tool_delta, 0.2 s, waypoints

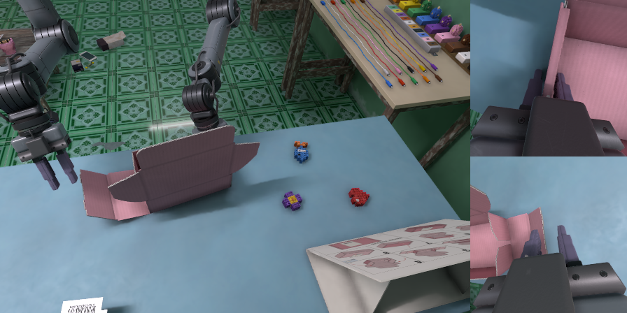R -359 605 378, 29 84 -46, -91 9 -41, 30. L 2 724 533, 32 88 -34, -89 17 -42, 23. Base. Camera 748, 5 79 61, 100 -6 0

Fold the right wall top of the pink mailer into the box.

R499502499499500500500 L490502510501503501499
